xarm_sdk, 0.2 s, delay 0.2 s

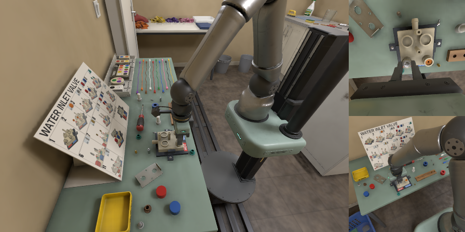R 429 151 884, 0 0 -100, -1 -100 0, 23. Base. Camera 515 555 1379, -11 -73 -67, -99 13 3
arm.set_servo_cartesian([428.7, 151.4, 884.3, 179.9, -0.1, -0.5])
arm.set_gripper_position(174)
base.move(0.0, 0.0, 0.0)

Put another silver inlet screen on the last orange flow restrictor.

arm.set_servo_cartesian([428.7, 151.3, 884.3, 180.0, 0.0, -0.5])
arm.set_gripper_position(214)
